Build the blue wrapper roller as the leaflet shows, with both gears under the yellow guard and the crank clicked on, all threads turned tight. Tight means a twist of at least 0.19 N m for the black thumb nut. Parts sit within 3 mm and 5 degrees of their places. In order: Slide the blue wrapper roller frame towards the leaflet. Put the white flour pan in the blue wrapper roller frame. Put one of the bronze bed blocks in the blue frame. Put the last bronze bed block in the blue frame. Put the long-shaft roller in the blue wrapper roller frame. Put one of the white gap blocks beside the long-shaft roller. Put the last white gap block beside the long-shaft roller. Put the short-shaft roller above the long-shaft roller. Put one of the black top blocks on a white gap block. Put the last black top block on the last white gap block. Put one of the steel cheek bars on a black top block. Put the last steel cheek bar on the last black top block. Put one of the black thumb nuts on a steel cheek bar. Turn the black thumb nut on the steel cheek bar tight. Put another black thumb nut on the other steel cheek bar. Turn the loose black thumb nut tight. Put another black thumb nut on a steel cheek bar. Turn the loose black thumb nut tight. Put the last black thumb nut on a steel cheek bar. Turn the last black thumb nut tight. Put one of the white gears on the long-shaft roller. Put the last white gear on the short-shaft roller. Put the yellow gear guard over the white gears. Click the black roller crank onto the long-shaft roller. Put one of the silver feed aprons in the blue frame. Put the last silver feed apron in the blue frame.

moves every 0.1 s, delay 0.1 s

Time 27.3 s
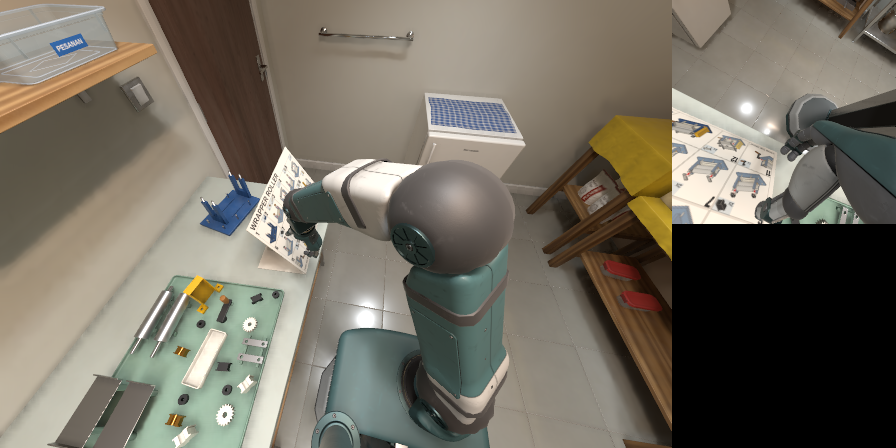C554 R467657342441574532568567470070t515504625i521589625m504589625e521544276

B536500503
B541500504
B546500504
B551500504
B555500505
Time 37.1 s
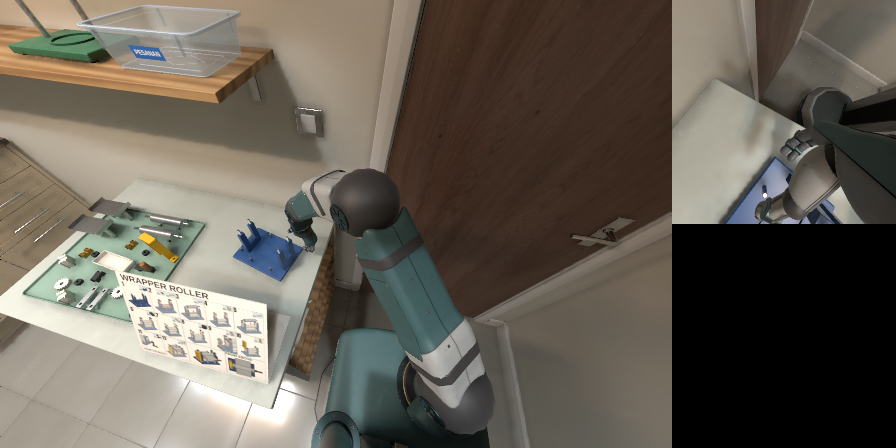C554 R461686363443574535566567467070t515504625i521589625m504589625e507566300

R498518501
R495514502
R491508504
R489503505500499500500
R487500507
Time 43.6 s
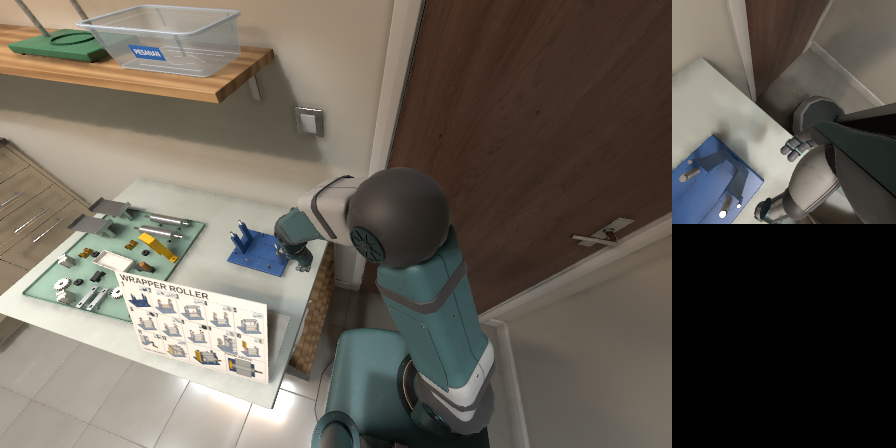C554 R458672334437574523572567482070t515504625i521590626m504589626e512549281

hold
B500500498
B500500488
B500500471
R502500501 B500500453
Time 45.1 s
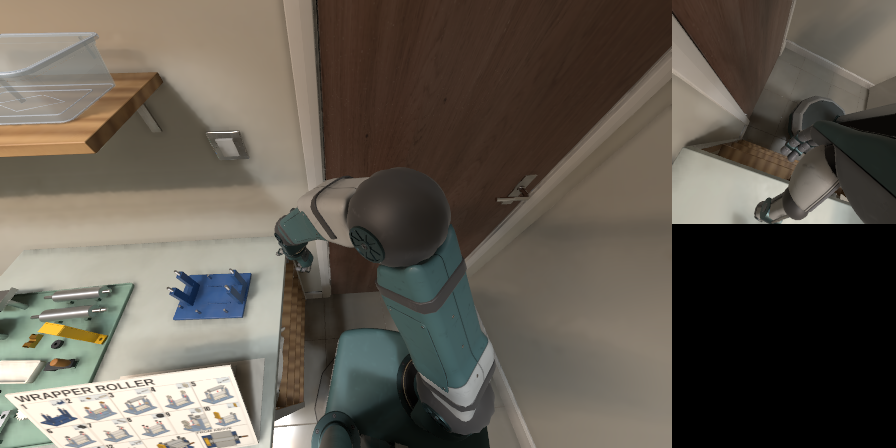C554 R458672334437574522572567482070t515504625i521590626m504589626e512550282

B536500498
B525500498
B510500503
B501500516
B499500536
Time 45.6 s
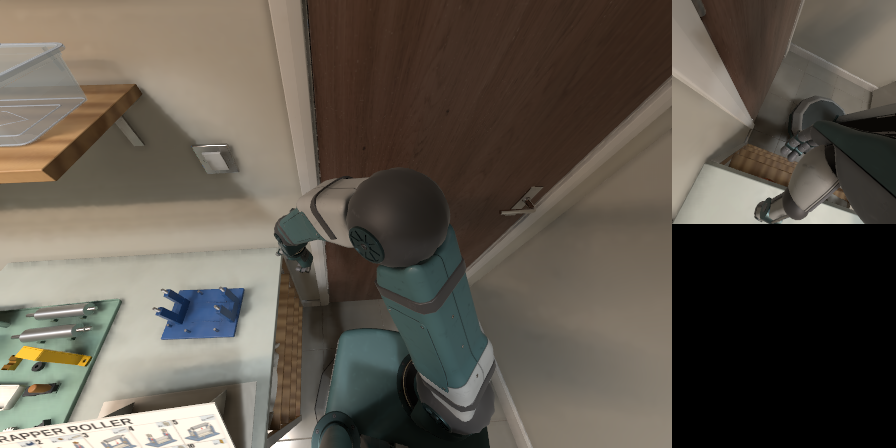C554 R458672333437574522572567482070t515504625i521590626m504589626e512550280

R499500500 B499500553
R499500500 B500500563
B500500564
B500500558
B499500545
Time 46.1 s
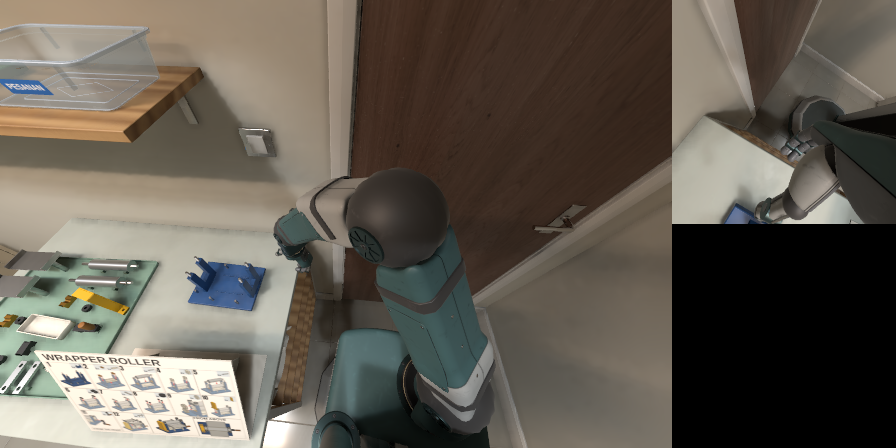C554 R458672333437574522572567482070t515504625i521590626m504589626e512550281

B500500527
hold
R501500501
R501500501
hold
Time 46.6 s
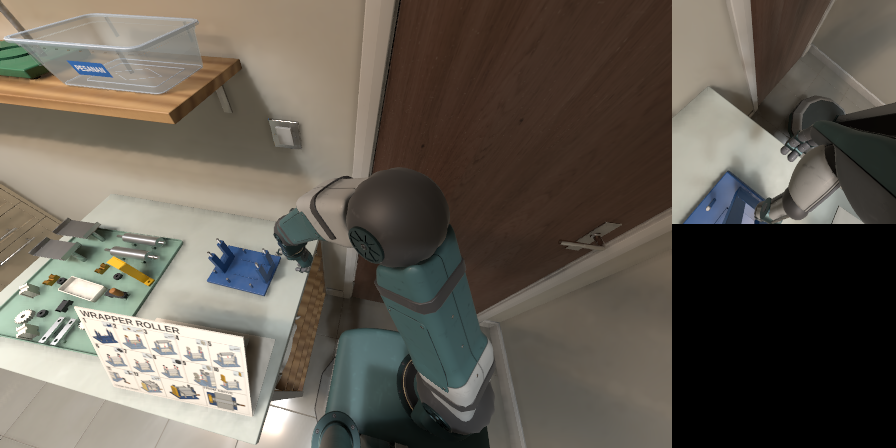C554 R458672333437574522572567482070t515504625i521590626m504589626e512550281

hold
R493495507
R485492514
R474498524
R466507531
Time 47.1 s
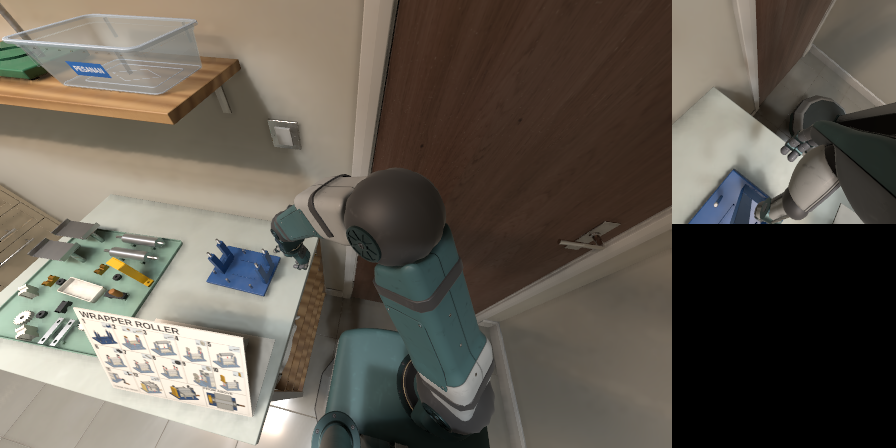C554 R455671336437574522572567482070t515504625i521590626m504589626e511551282

R463515533
R467519530
R480522518
R492524507
R498516501
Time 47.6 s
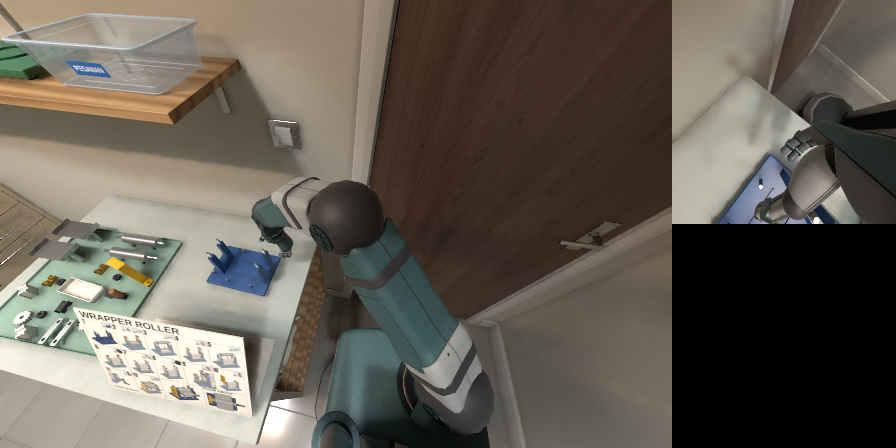C554 R439678350437575522573566482070t515504625i521590626m504589626e500564292

R500506500
hold
hold
hold
hold
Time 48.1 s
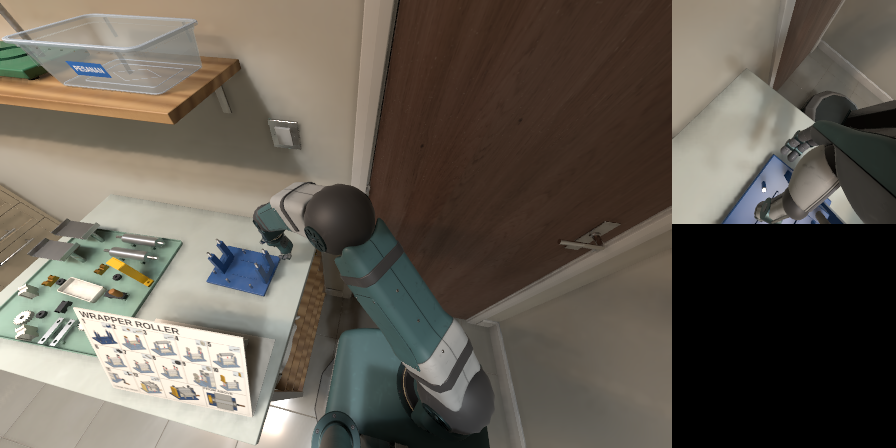C554 R439682351437574522572567482070t515504625i521590626m504589626e498567294

hold
R501510500
R501519500500499500500
R501524501
R500522501
R498519501
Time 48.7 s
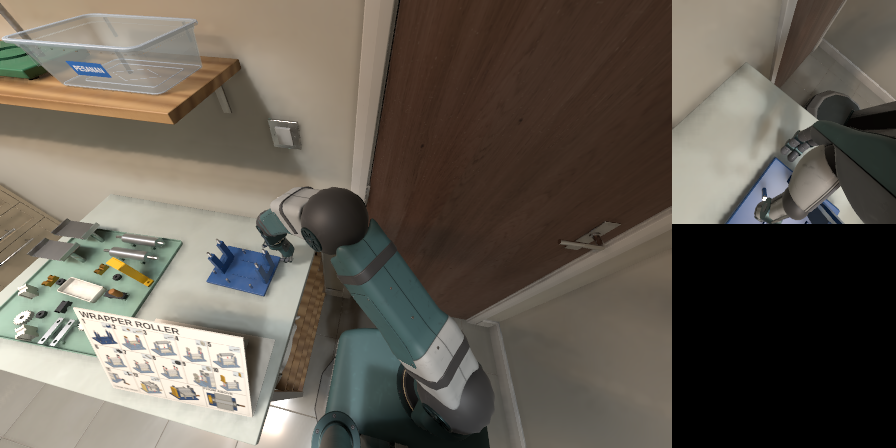C554 R439690351437574522572567483070t515504625i521590626m504589626e497570296

R495514501
R491508502
R487502503500499500500
R485500503
R483499504501498501500i500499500m501498500
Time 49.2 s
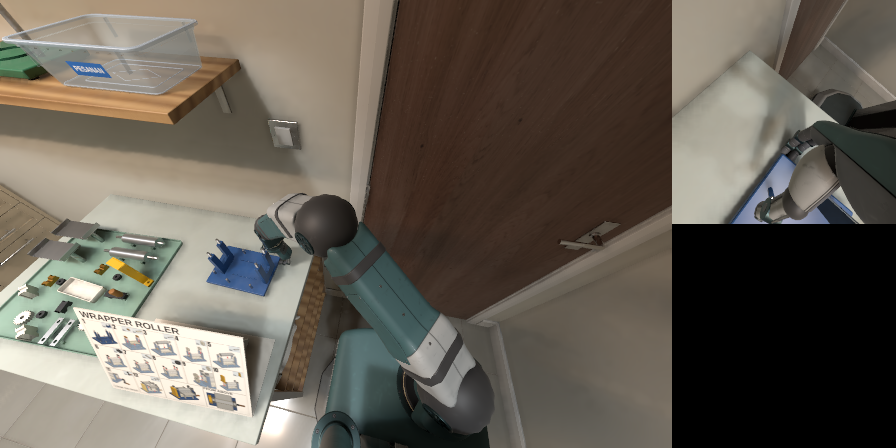C554 R435695352437575521573566483073t515504625i521592625m504592625e493576298

R479501504501498501500i500496500m501495500
R475502505502497501500i500492501m501491500
R471503506502496502500i500488502m500487501
R468503506503495503500i500483503m500482502
R464504507504495504500i500477503m500477502
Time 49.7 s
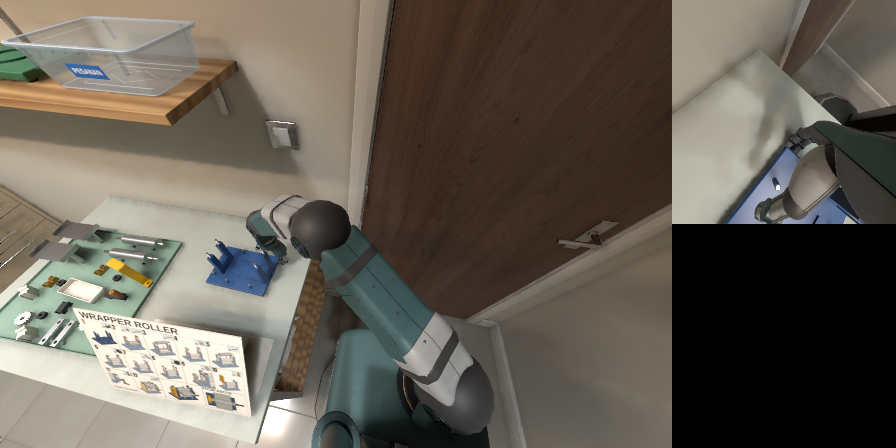C554 R430694353439578515576563484086t515504625i521605622m504605623e489580299

R462505507505494505500i500472503m500472502
R460505506506494506500i499468503m500467502
R459505505506494506500i499464503m500464501
R457505504506494506500i499462502m500461500
R458505502506495506500i498460501m499459499
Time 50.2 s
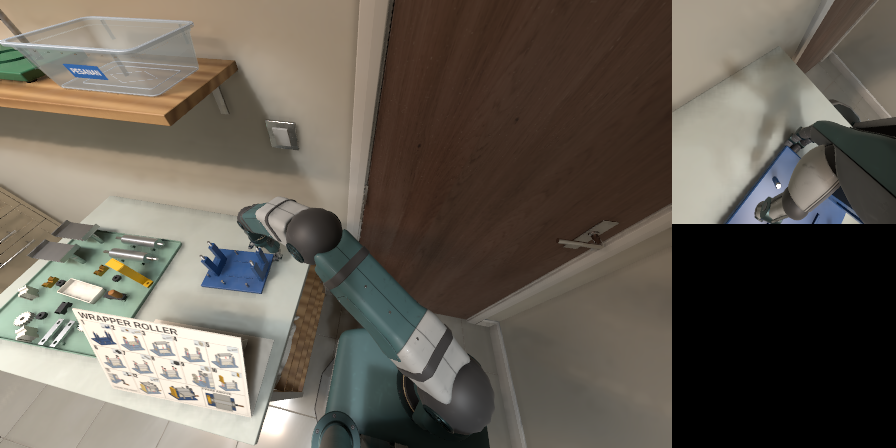C554 R422694355439579508578562492085t515504625i522604622m505605623e486586300

R464504501i498459500m499458498
R472502498505499506500i497461498m498461496
hold
hold
R485496495i498479497
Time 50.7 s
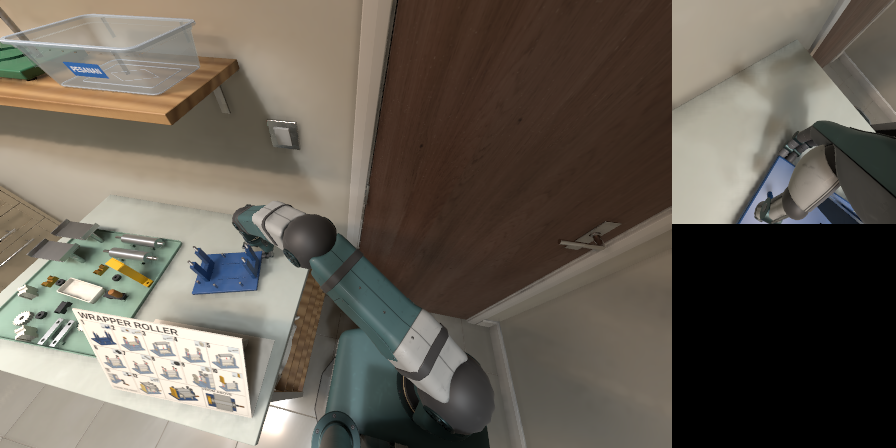C554 R417696356436576507576564497063t515504625i522581626m505584626e485591299

R487495495i498482498m499478495
R488495495502501502500i498485498m499480495
Ri498488498m499482495
R491494496i499490499m499484495
Ri499492499m499485495
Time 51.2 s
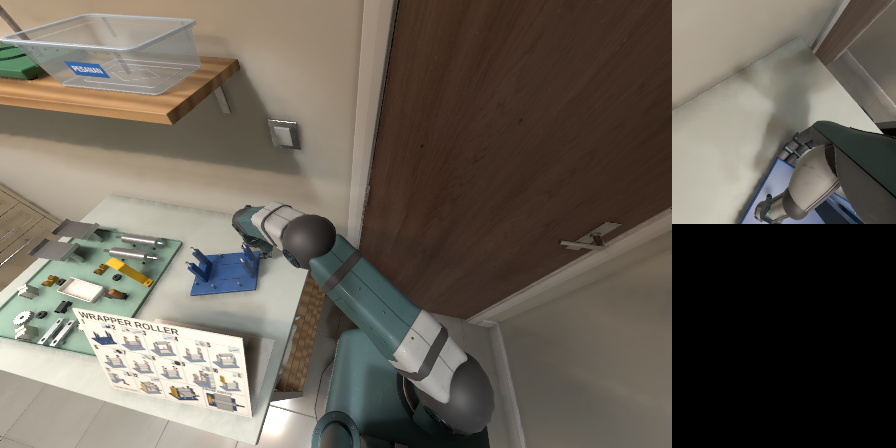C554 R416696356435575509575566498061t515504625i521578626m504582626e485590299

Ri499494500m499486496
Ri499496500m499487496
Ri499497500m499488496
Ri499499500m499488496
R493496496i499500499m499489496
Rt500502500m499487496
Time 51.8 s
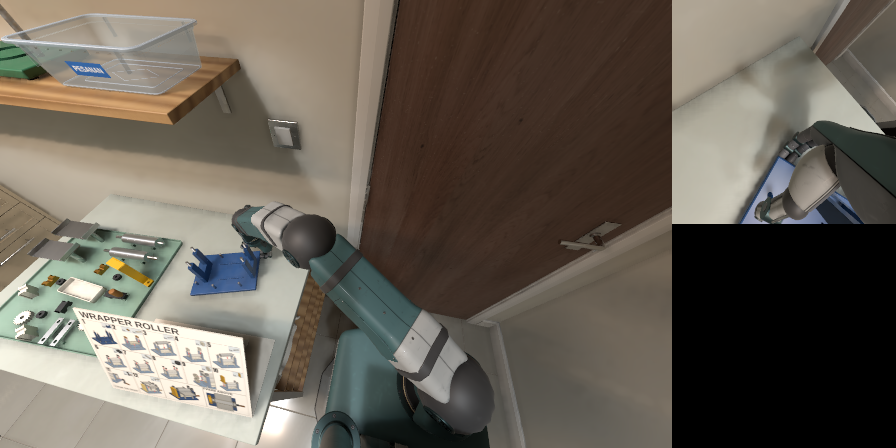C554 R416696356434575509575566498064t515504625i521582626m504586625e485590299

R498496497t500501500i499500500m499488497
R505494500500500499500i499500500m499488497
R507481501i500501500
R505461501i501503500m500490498
R502449499i501505500m500499501
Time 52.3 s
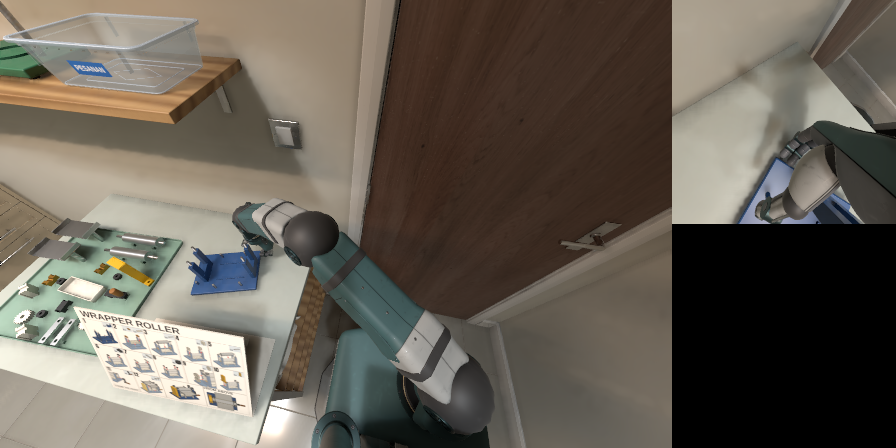C554 R418691357434575509575566499060t515505625i520584625m503577622e486588299

R500446500i501504500m501510503
R506450494m501512502
R516456486
R527470477
R536487470m500502500
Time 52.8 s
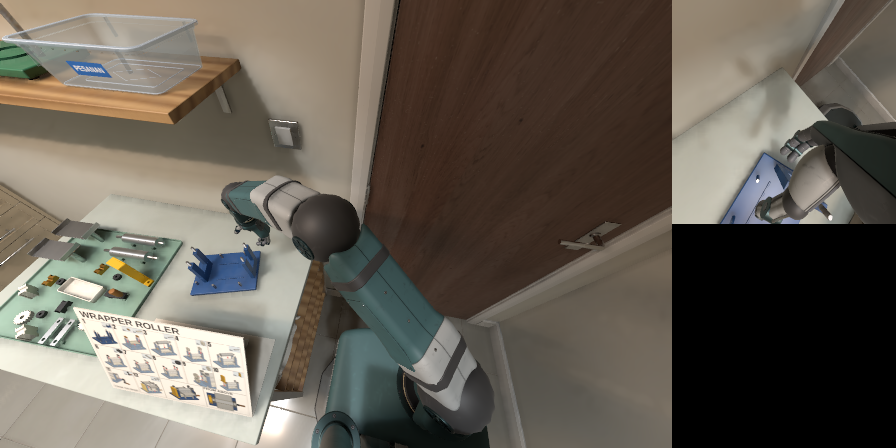C554 R422666353434575509575566498067t515505625i521588625m504587625e493571293

R541499465
R542502464
R542502464
R542502464
R542502464499500499500
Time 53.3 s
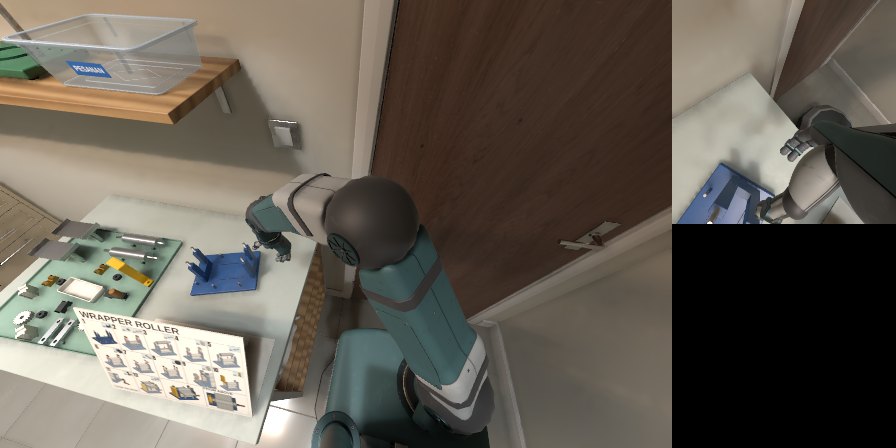C554 R443665335434575509575566498068t515505625i521588625m504589625e506553282

R542503464
R537502467
R531502473
R521501482
hold
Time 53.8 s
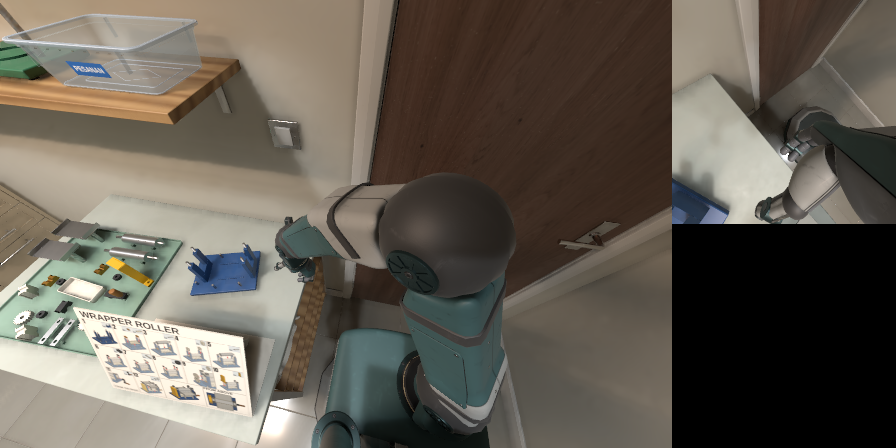C554 R462666319435575509575566498068t515505625i521588625m504589625e518543272

R502500499
hold
R500500500500501500500
B495500501
B482500502
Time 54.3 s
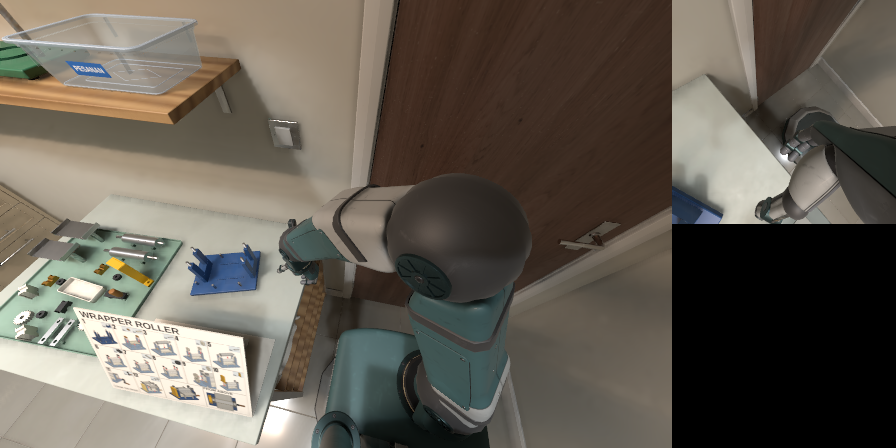C554 R463666318435575509575566497068t515505625i521588625m504589625e520542270

B465500504
R500499497 B455500505
B454500505
B463500504
B480500502
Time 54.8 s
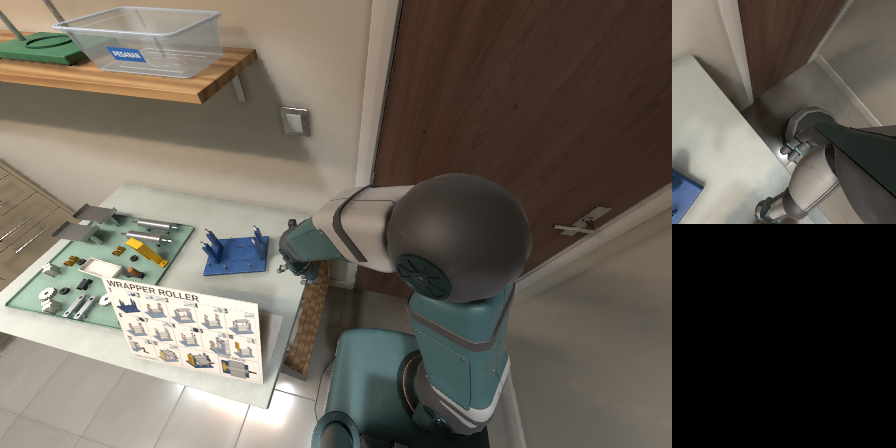C554 R464666318435575510575566497068t515505625i521588625m504589625e520542273

B493500499
B496500492
B492500485
B487500478
B482500472
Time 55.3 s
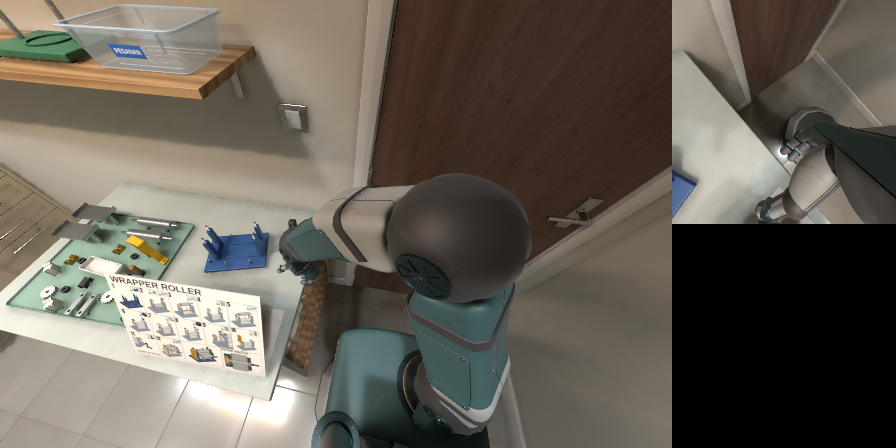C554 R463666318435575509575566497068t515505625i521588625m504589625e520542271

R501500501 B478501464
B474501458
B471501453
B467502448
B464502441
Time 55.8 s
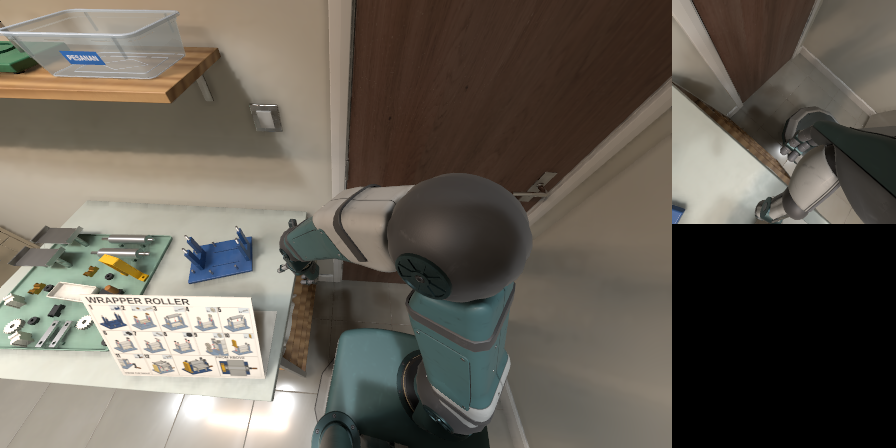C554 R464666318435575509575566497068t515505625i521588625m504589625e519542272

B460502437
B457503432
R500500500 B454503427
B452503424
B450504421
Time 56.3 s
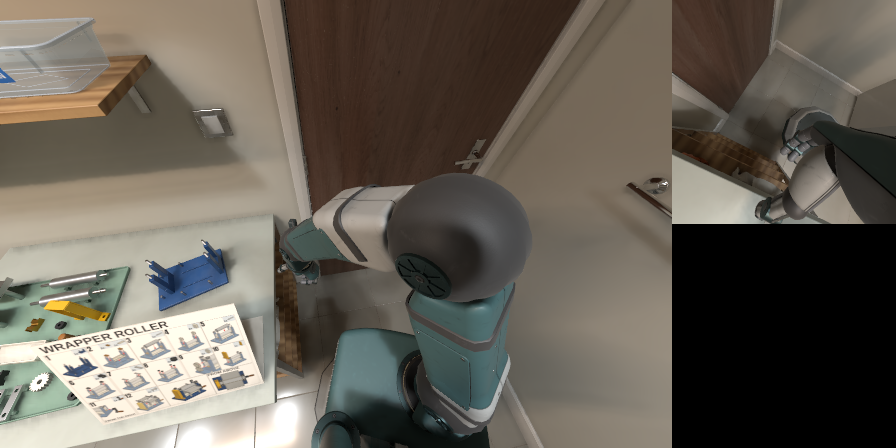C554 R464666318435575509575566497068t515505625i521588625m504589625e519542272

B449504417
B448504416
B446505414
B445505412
B445505414
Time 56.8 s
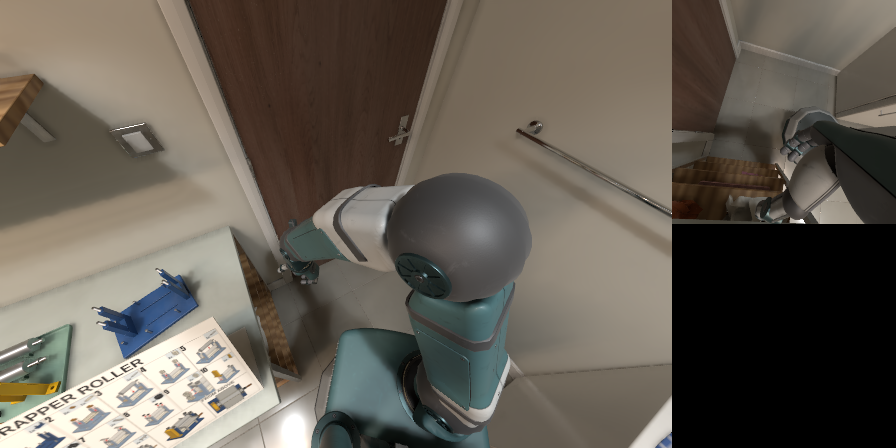C554 R464666318435575509575566497068t515505625i521588625m504589625e519542273

R500500501 B445505414
B445505414
B446505415
B447505416
B449504419
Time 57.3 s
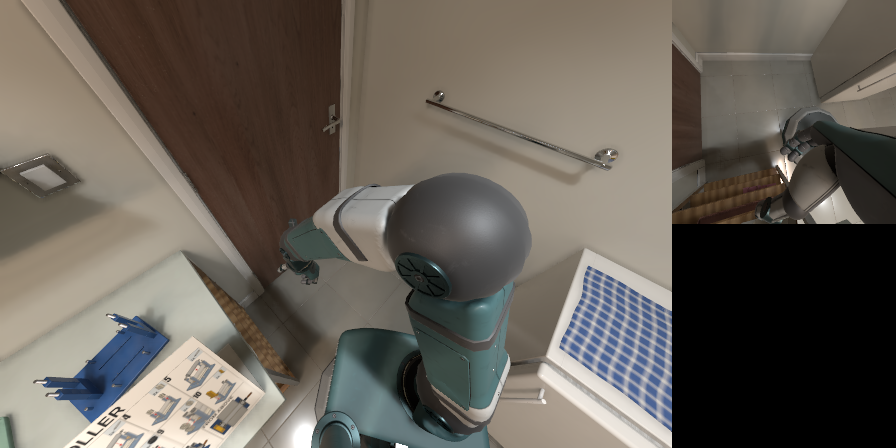C554 R464666318435575509575566497068t515505625i521588625m504589625e519542273

R500500500 B450504422
B452504424
B454504428
B457503433
B460503438
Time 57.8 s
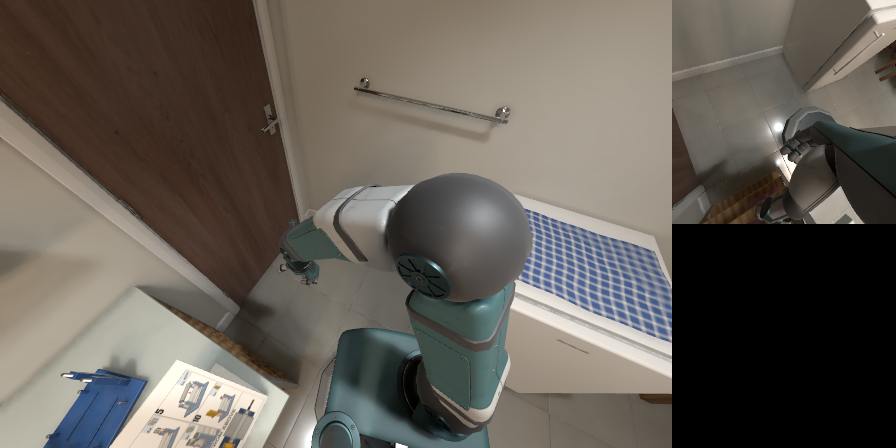C554 R464666318435575509575566497068t515505625i521588625m504589625e519542272

B463503441
B467503447
R500500500 B470502454
B474502461
B478502468
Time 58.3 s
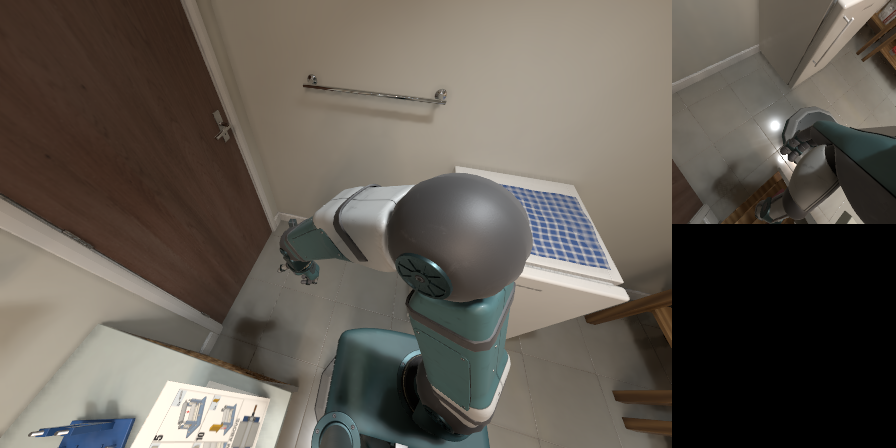C554 R464666318435575509575566497068t515505625i521588625m504589625e520542272

R500500500 B482501474
B486501481
R499500500 B490501486
R499500500 B495501491
B497501496
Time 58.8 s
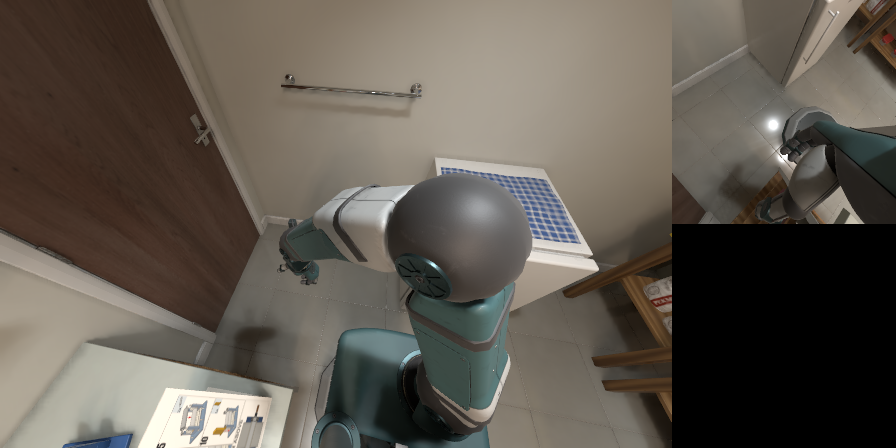C554 R463666318435575509575566497068t515505625i521588625m504589625e520542271

B494501498
B487501498
B479501500
B471501504
B463500508
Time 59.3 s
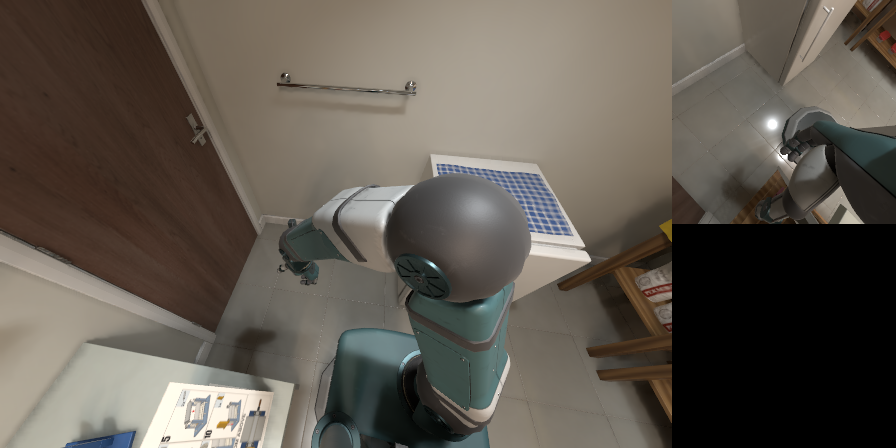C554 R463666318435575509575566497068t515505625i521588625m504589625e520542272

B456500510
B450500509
B444499508
B439499508
B435499507
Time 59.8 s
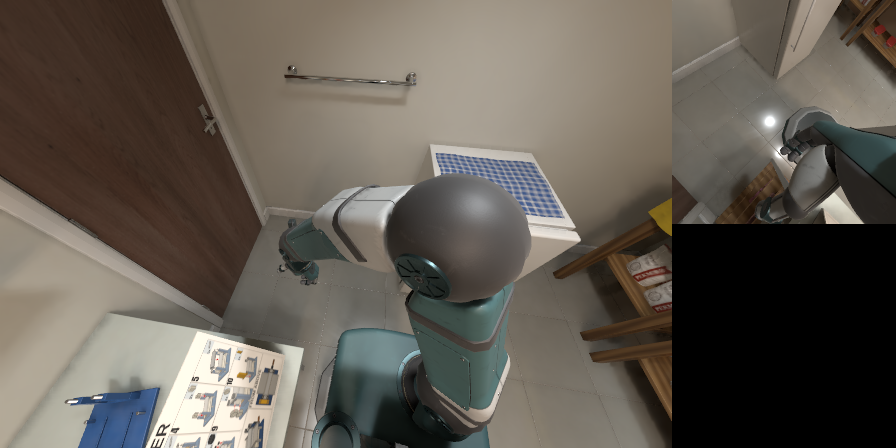C554 R463666318435575509575566497068t515505625i521588625m504589625e520542273

B432498506
B429498506
B426498503
B425498501
B424498500
